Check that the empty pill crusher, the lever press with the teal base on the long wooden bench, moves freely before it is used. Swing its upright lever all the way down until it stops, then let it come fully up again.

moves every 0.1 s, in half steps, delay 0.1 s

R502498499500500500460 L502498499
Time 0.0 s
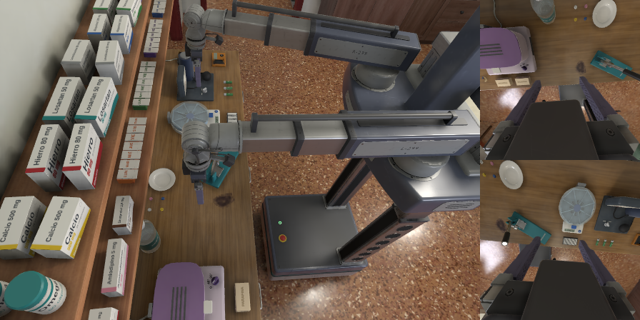C557 R472691471500600500492500600080e497629467 L484691348500600500492500600080e509629350

R504498494497498503460 L506498493496500500500
R506498484493494510460 L513498485489500500500
R511496471489488518500 L524496471479500498500
R515490460483484525500 L535492460472500497500
R519486454480480529460 L540488453466500498500
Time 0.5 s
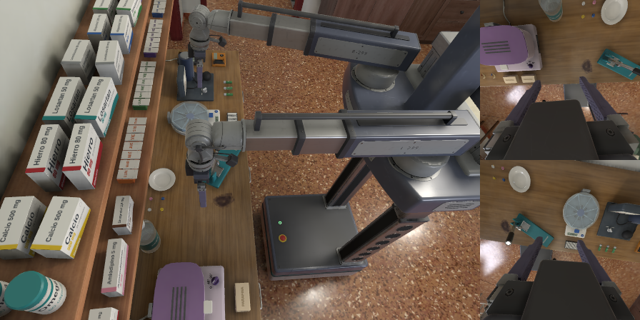C557 R474691466490599492485506599062e505629467 L488691343501599488492512599080e512629352

R518480452479480531460 L541482451464500499500
R517476451479480531460 L541478451463500497500
R517470451479480531466 L541474451463500497500
R515466451478480530500 L541470451465500496500
R515462451478480530500 L541466451465500496500
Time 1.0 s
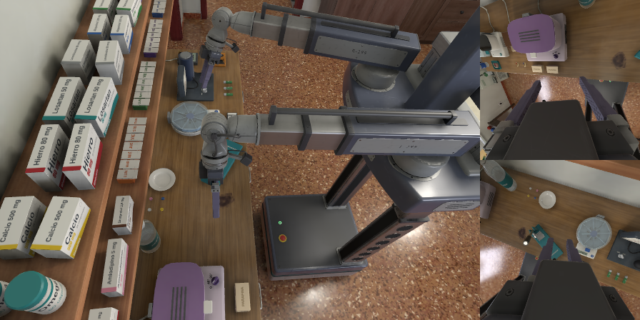C557 R478685454468590471465517592017e523629467 L498686330503591459493541591080e521629357

R517458451479480531500 L540460451463500497500
R517452451479480531500 L540456451464500499500
R517448451479478531500 L541452451464500499500
R517444451479478531500 L541448451463500497500
R517442451478480530500 L540444451463500497500
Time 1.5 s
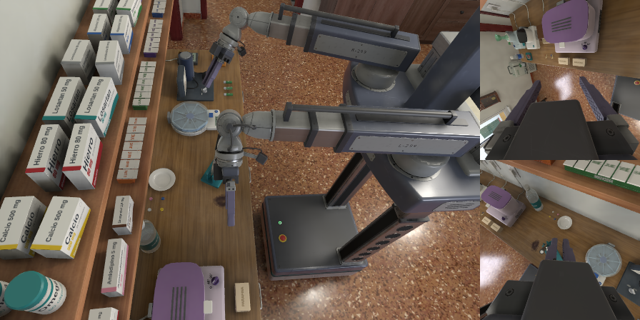C557 R482674442453572449444520580010e535629468 L508675318505574433494567574080e530629360

R517440451478480530500 L540442451465500496500
R515436451478480530500 L541440451465500496500
R517434451479480531500 L541436451463500497500
R517430451479480531500 L541432449464500499500
R517428451479478531500 L539430450464500499500
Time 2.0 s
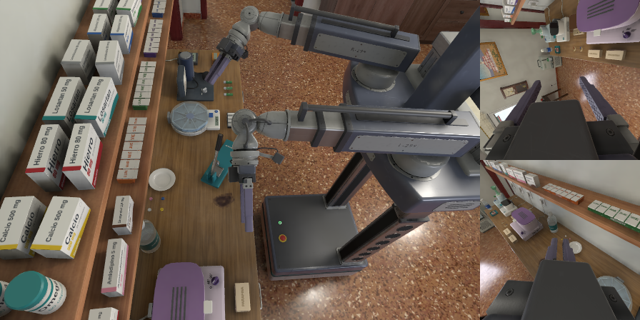C557 R486659430448548430427516566010e543629467 L518661306507551414496586551080e539629360

R515428451478478530500 L540428451463500497500
R515426451478478530500 L540426451463500497500
R517426451478480530500 L541424451463500497500
R517426451479480531500 L541422451463500497500
R515434456479482527500 L535430456468500497500
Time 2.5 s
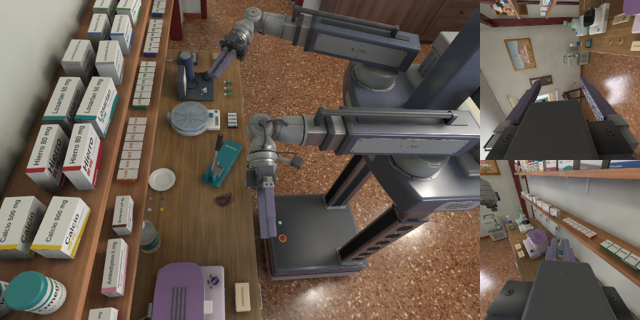C557 R490642418453521414413506549010e544629465 L528643294508522403498597522080e548629356

R511448466483486521500 L526444466475500498500
R508466479491490513500 L517464479484500498500
hold
hold
hold
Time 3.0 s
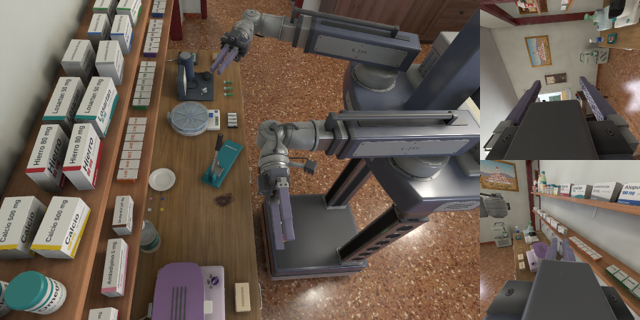C557 R492635413458509410409500542010e542629464 L532635289508510401500599510080e552629353

R500498500500500500500 L500498500
hold
hold
hold
R500498500
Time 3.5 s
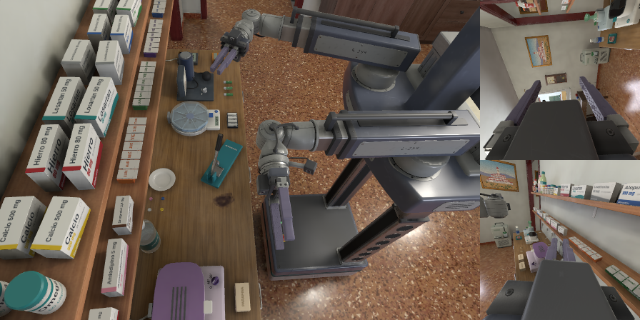C557 R492635413458509410409500542010e542629464 L532635289508510401500599510080e552629353

hold
hold
hold
R500502500 L500502500
R500510500e500512500 L500510500e499512498
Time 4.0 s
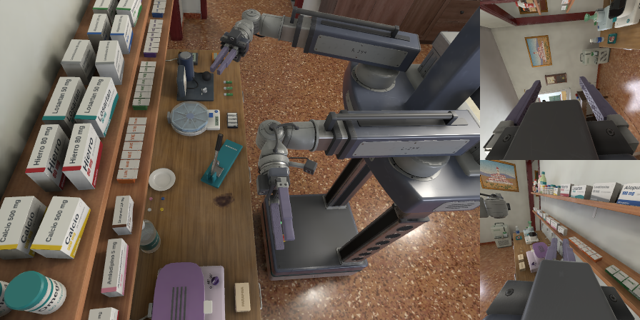C557 R492635413458509410409500542010e542629464 L532635289508511401500599511080e552629353

R499520498e500524500 L500520500e499524498
R499530498e500534500 L502530499498500501500e499534498
R500538500e500540500 L500538500e499540498
R500546500e502546499 L500546500e497546499
R500552500e502548499 L500554500e497548499
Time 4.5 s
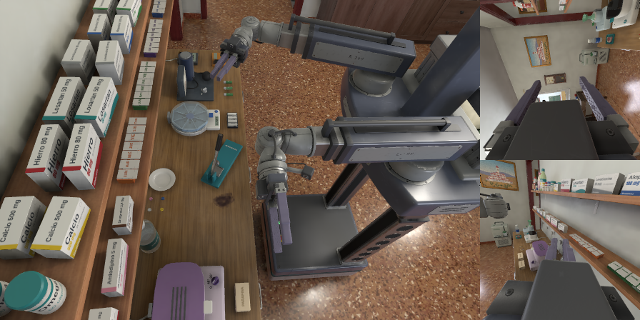C557 R491643413458509410409500542010e542637464 L532643289508510401499599510080e552637353

R500560500e502548499 L500560500e499548498
R502558499e502548499 L499558498e499548498
R502554499e502548499 L499554498e497548499
R500552500496500502500e500548500 L502554499e499548498
R500552500e500548500 L502552499e500548500
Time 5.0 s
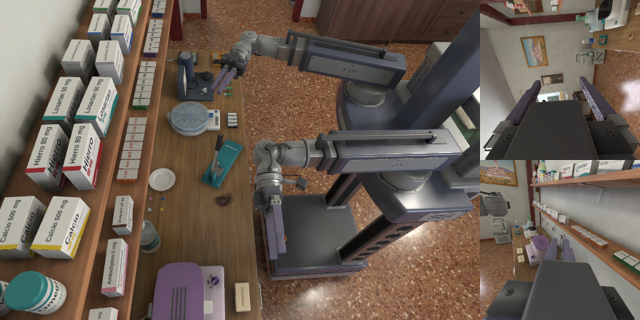C557 R492656413458511410409500542010e542649464 L532657289508512401499599512080e552649353

R500552500e500548500 L500552500e498548501
R500550500e500548500 L500550500e498548501
R500550500e500548500 L500552500e498548501
R500552500e500548500 L500552500e498548501
R500552500e500548500 L500552500e498548501
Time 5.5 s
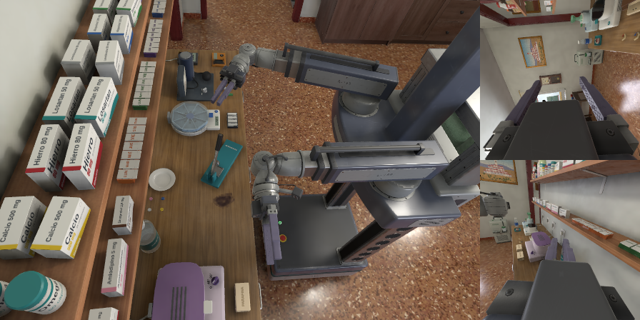C557 R491669413458510410409500542010e542662464 L532669289508512401499599512080e552662353

R500552500e500548500 L500552500e498548501
R500552500e502548499 L500552500e500548500
R500552500e502548499 L500552500e498548501
R500552500e502548499 L500552500e500548500
R502552499e502548499 L500552500e500548500
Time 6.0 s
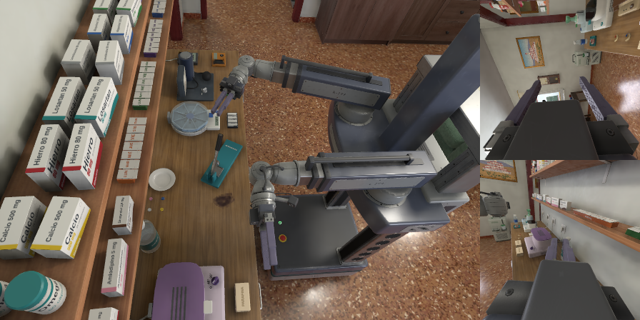C557 R491681413458510410409500542010e542674464 L532682289508512401499599512080e552674353

R502554499e502548499 L500554500e500548500
R500552500e500548500 L502552499e500548500
R500552500e500548500 L502554499e500548500
R500552500e500548500 L500552500e500548500
R500550500e500548500 L500550500e498548501
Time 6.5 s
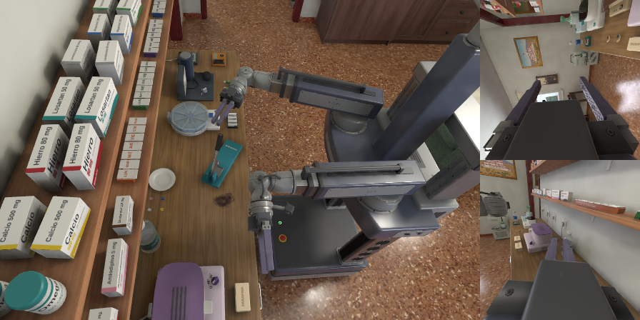C557 R492694413458511410409500542010e542687464 L532695289508512401499599512080e552687353

R500550500e500548500 L500550500e498548501
R500552500e500548500 L500552500e498548501
R500552500e502548499 L500552500e498548501
R500548500e500548500 L500548500e498548501
R500542500e502548499 L500542500e498548501
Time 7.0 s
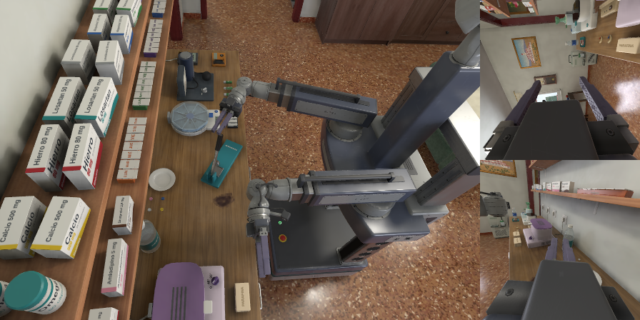C557 R491706413458510410409500542010e542699464 L532707289508511401499599511080e552699353

R500532500e502540499 L500534500e498540501
R500522500e502526499 L500522500e498526501
R502510499e502512499 L502512499e500512500
hold
hold
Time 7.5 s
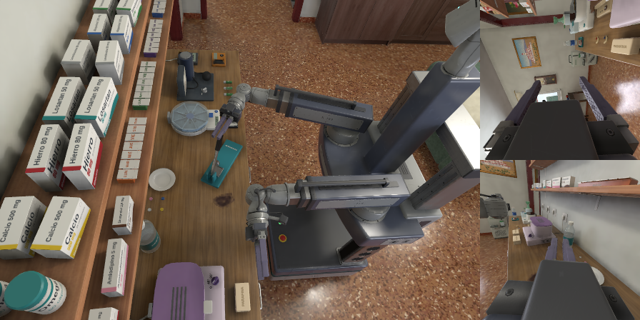C557 R492711413458509410409500542010e542706464 L532712289508510401499600510080e552706353

R500498500 L500498500
hold
hold
R501512502505500498500
R500526504511500495500
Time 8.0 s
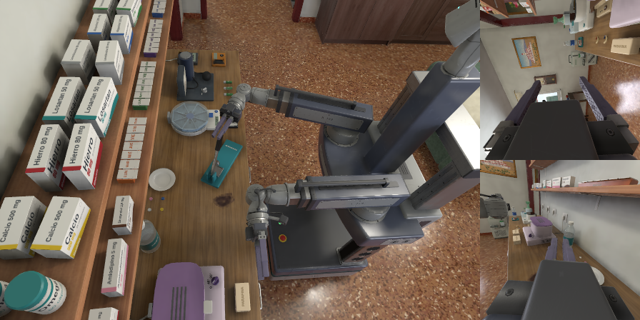C557 R492712413458510410409500542010e542706464 L532712289508510401499600510080e552706353

R501526506511500495500
R503520507509500496500
R508518514507500497500
R513520525509500496500
R520528539513500494500
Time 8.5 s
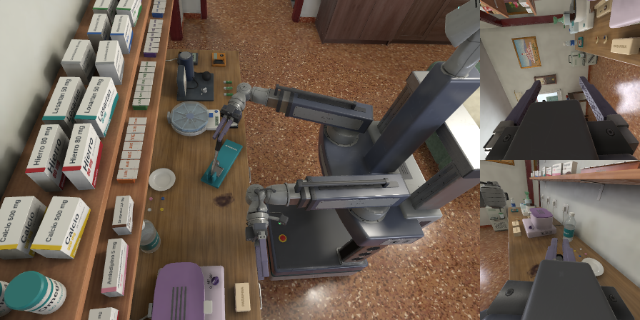C557 R493718416458519411409500542011e543706466 L532712289508510401499600510080e552706353

R525538550516500493500
R526548554519500489500
R526552552523500488500
R524558548526500489500
R521562546529500487500
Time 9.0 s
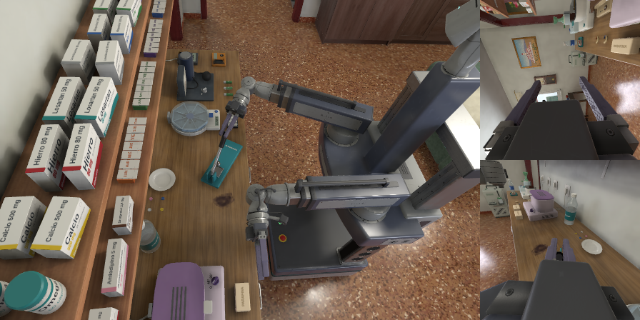C557 R499729429460536416410500543011e547706473 L532712289508510401499600510080e552706353

R519568542533500485500
R517572538535500484500
R515572533536500484500
R512570527536500482500
R509568520537500481500
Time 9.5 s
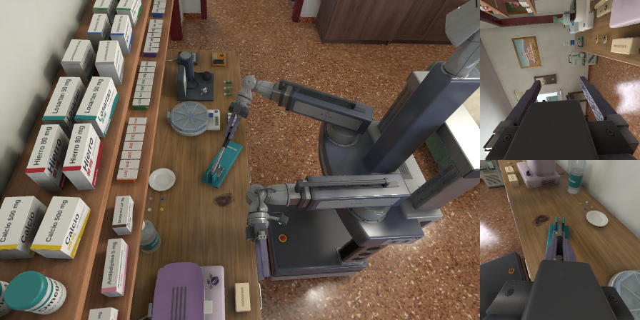C557 R503745439467563430410500543012e548706474 L532712289508510401499600510080e552706353

R507564515538500483500
R504560509538498483500
R502554505536498484500
R501542502531500486500
R500530500524500489500
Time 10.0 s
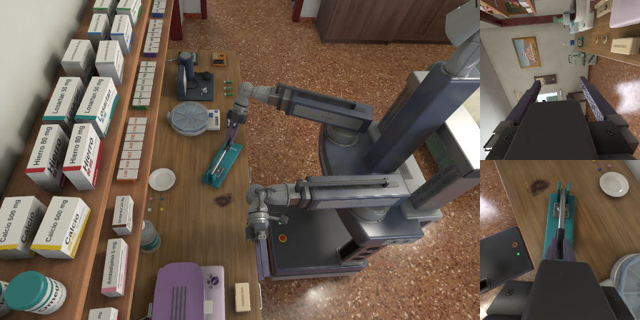C557 R505758441477584451409500542012e543706465 L532712289508510401499599510080e552706353

R501516502515500493500
hold
hold
hold
R500502500
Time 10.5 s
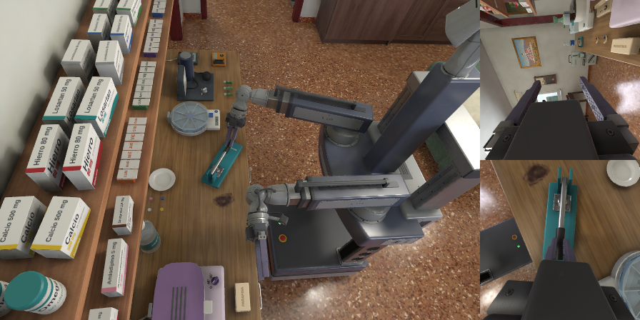C557 R505760441479587456409499543012e542706463 L532712289508510401499599510080e552706353

R500504500505500496500
R500506500506500495500
R500506500507500497500
R500506500505500498500
R500504500505500498500
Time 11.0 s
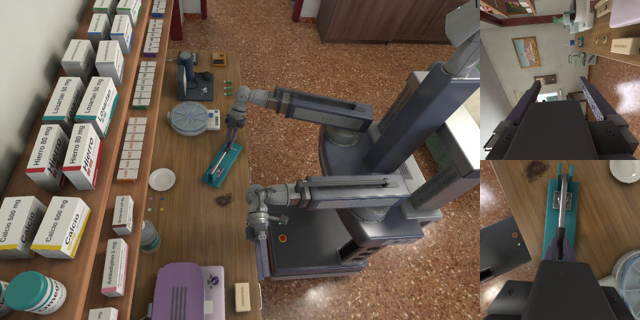C557 R505762441480589459410500543012e541706462 L532712289508510401499599510080e552706353

R500504500505500498500
R500504500505500498500
R500504500
R500504500505500498500
R500504500505500498500
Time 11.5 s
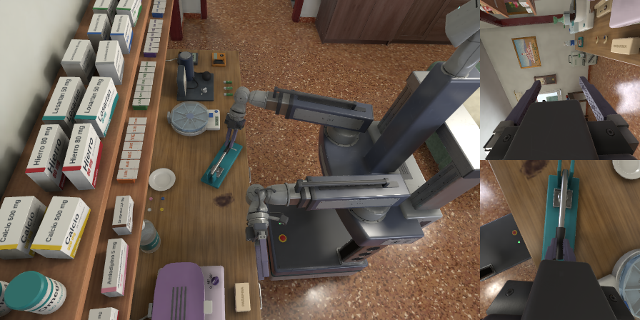C557 R505763441482591462410500543012e541706460 L532712289508510401499599510080e552706353

R500504500505500498500
R500504500505500496500
R500504500505500496500
R500500500500500500500
hold
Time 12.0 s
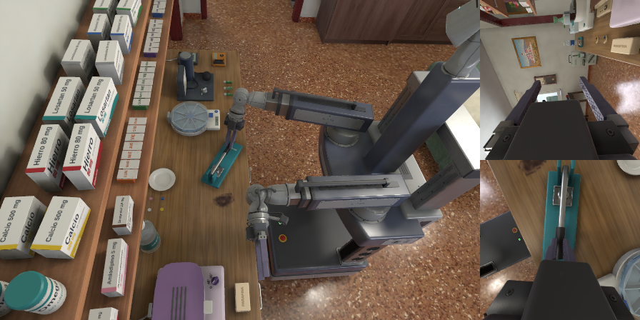C557 R505763441483592465410500543012e540706459 L532712289508510401499599510080e552706353

hold
hold
hold
hold
R500498500500500500500
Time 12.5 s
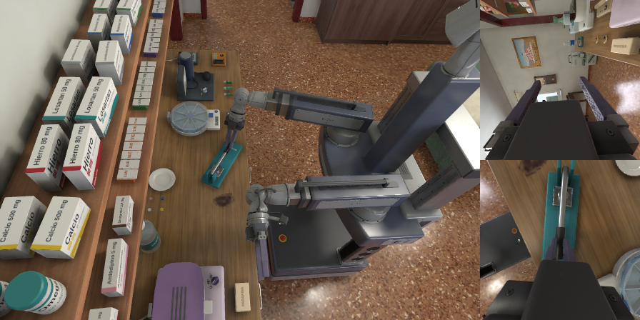C557 R505763441483592464410500543012e540706459 L532712289508510401499599510080e552706353

R500492500495500502500
R500484500485500507500
R499474498476500511500
R498462496471500513500
R497454493467500515500
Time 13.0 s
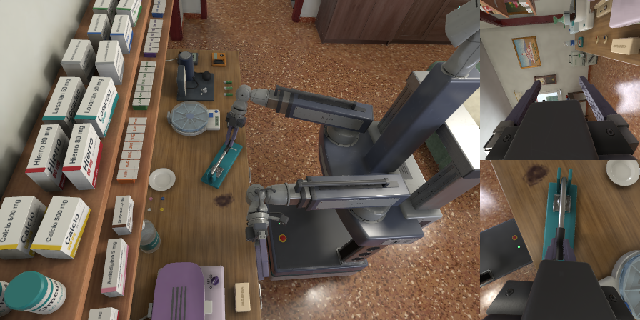C557 R505758441477584451410500543012e543706465 L532712289508510401499600510080e552706353

R495448489466500517500
R493444485466500517500
R491438480464500518500
R485434472464498516500
R482432464465498516500
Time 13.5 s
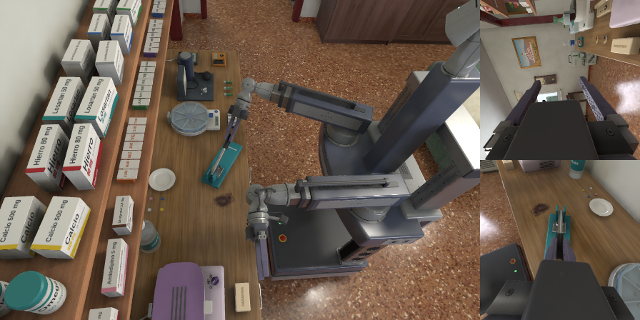C557 R503744437466562429410500543012e548706473 L532712289508510401499600510080e552706353

R478430455465500516500
R475432450468500517500
R474434446470500516500
R473436444471500513500
R471438441473500512500
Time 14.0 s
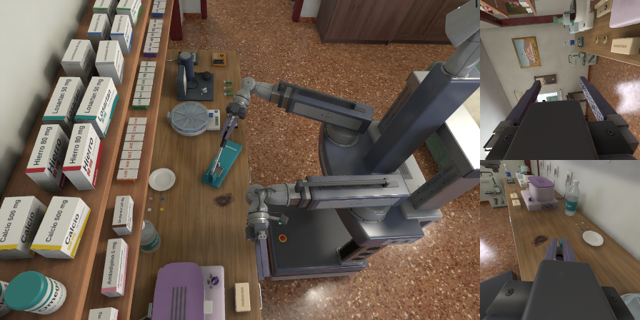C557 R497729426460536416410500543012e546706471 L532712289508510401499600510080e552706353

R470444439476500511500
R474454446480500509500
R478464455485500507500
R484474465489500505500
R488476473491500504500
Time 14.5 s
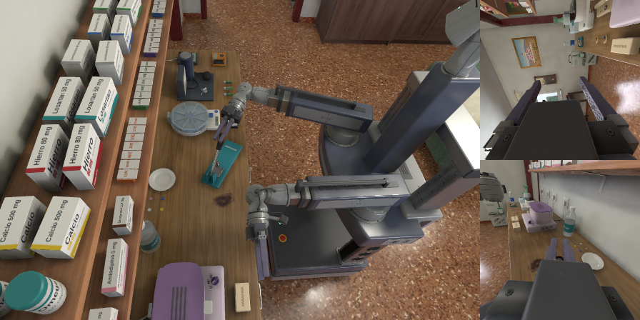C557 R492719414458521412410500543011e543706464 L532712289508510401499600510080e552706353

R494466487486500508500
R501454502483500510540
R512458527484500507540
R524470548489500505540
R533482568495500502540
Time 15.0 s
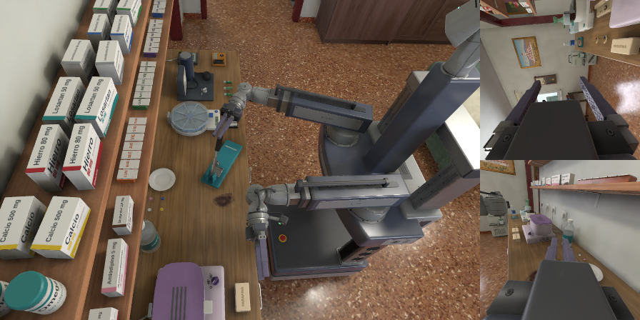C557 R493711418457509410410500543010e544706467 L532712289508510401499600510080e552706353

R538490579496500502540
R540496585500500500540
R540498585500500500540
R532498567500500500540
R523498547500498500535
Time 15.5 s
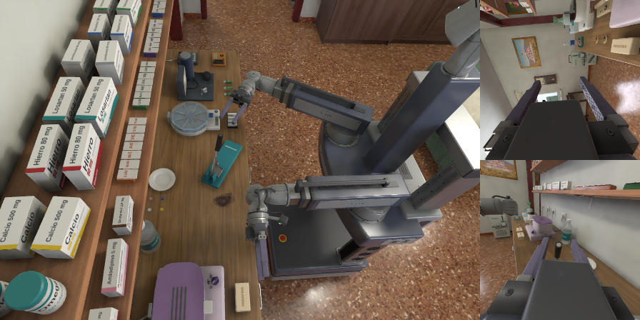C557 R503710437457507410410500544054e552706482 L532712289508510401499600510080e552706353

R512500523
hold
hold
R499498498
hold
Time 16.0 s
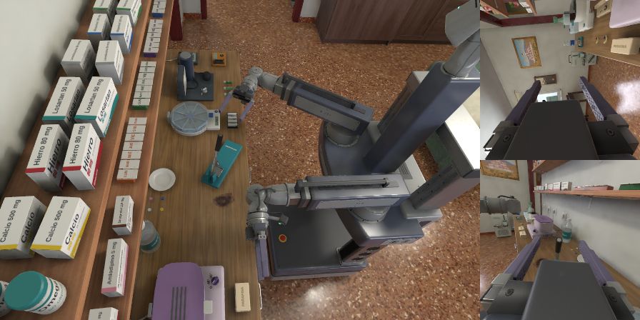C557 R504710440458507410410500543080e553706485 L532712289508510401499600510080e552706353

hold
hold
hold
hold
hold
